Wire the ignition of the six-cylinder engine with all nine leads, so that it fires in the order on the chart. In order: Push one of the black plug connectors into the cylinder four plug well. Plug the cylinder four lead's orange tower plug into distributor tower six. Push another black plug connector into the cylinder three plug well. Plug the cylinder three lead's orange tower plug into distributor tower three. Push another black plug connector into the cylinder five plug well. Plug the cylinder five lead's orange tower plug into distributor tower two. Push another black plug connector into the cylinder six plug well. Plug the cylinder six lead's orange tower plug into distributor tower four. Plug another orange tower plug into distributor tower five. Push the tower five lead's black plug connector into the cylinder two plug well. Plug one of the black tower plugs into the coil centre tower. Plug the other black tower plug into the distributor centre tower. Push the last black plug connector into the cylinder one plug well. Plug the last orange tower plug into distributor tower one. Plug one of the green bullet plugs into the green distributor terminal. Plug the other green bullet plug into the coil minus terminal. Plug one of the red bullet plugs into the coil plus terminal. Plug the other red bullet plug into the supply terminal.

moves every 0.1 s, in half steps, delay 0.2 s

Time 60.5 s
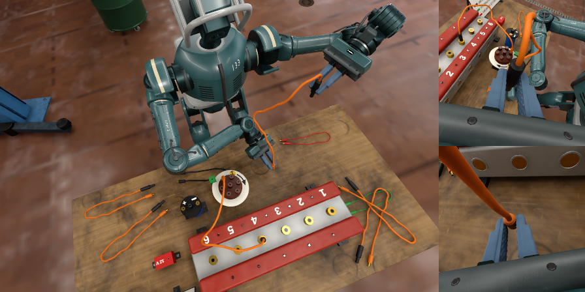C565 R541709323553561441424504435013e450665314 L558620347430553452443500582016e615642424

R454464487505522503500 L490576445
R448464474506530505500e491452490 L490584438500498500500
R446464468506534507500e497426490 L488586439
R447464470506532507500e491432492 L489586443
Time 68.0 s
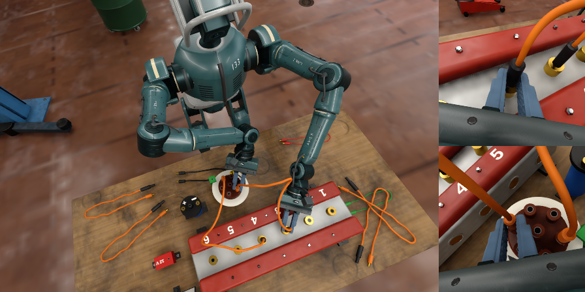C565 R502694296483572433403500526013e445625315 L545699259477551417403500526016e577628363

L499542502
L499524502
L499506502
L499502502
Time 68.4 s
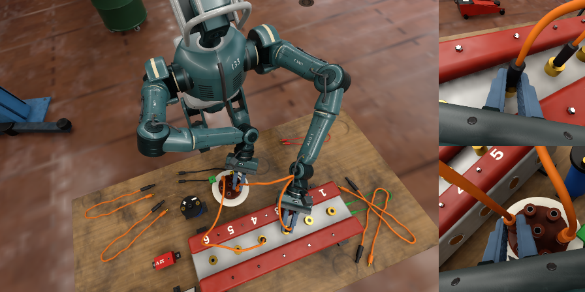C565 R502694296483572433403501526013e445625315 L545699259477550416403500526016e579629363

L499500502
hold
hold
hold
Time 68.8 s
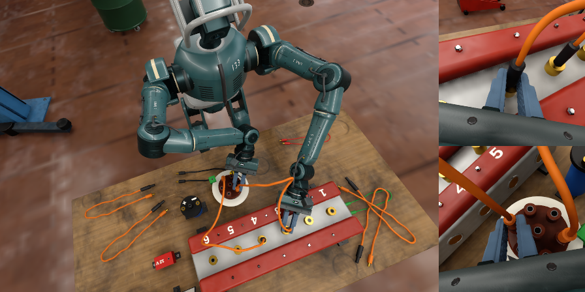C565 R502695296482573434403500526013e445625315 L545699259477552418403499526016e577627363

hold
hold
L500500500500500500500
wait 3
R499516498 L500500500500500500510
R499528498
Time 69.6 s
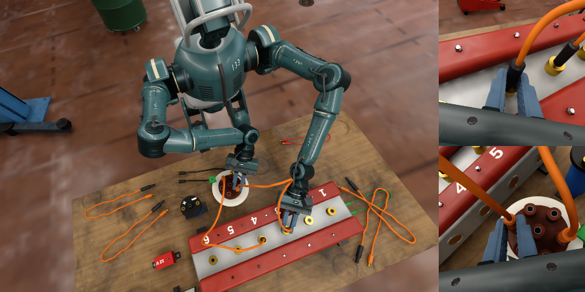C565 R502695296482573434403500526013e445625315 L545699259477552418403499526016e577627363

R499536498
R499544498 L501502498
R499538498 L499494498502500499500
R499534498 L499488498
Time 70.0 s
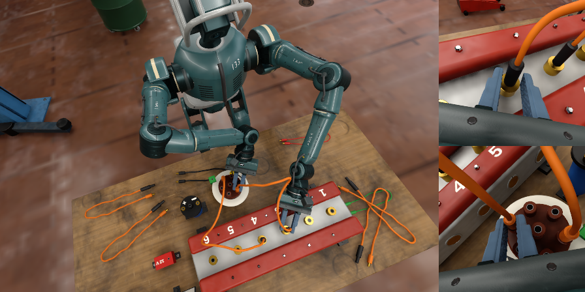C565 R502696296482571432403501526014e446626315 L545698260477552418403500526026e577627363

R499518498 L501492498502500501500
R499500498
R500496500
hold
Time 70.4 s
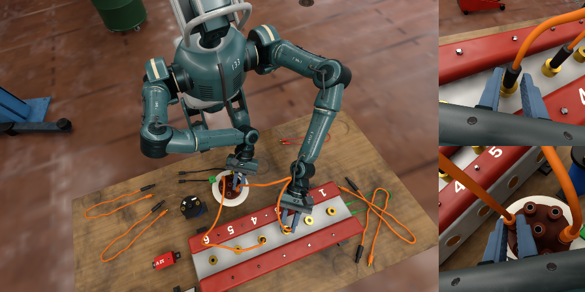C565 R502696295482571432403500526013e447626315 L545696260477553418403499526026e576625363

R500496500 L498498501
L498500501500500500475
hold
L500500500
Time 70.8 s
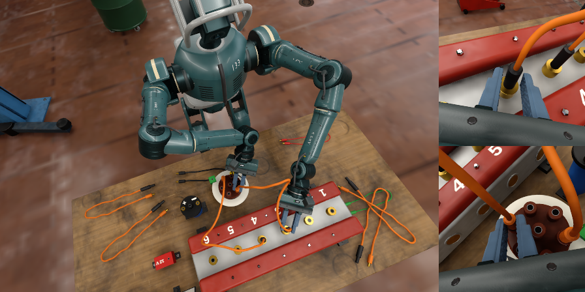C565 R502696295482573434403500526013e445626315 L545696260477553418403499526025e576624363

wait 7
L498500501
L496500501
hold
hold
R500502500 L496514501
R500504500 L496528501
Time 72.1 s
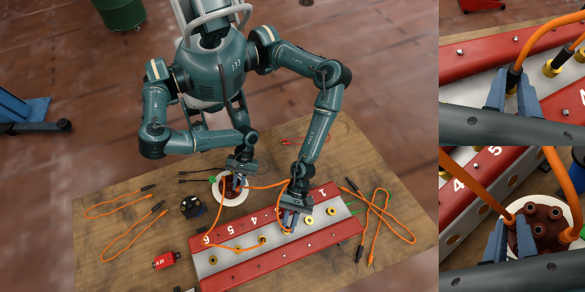C565 R502696295482573434403500526013e445626315 L545696259478553418403499526016e576624363

R500506500 L496540501
L498546499
hold
L496540501
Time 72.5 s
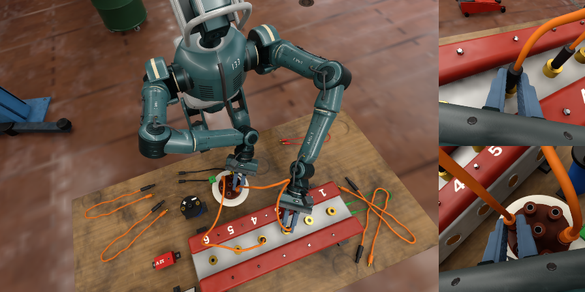C565 R502696295483572433403500526013e445626315 L545697260478551417403500525016e577626363

L496520501
L496502501
L496496501
hold
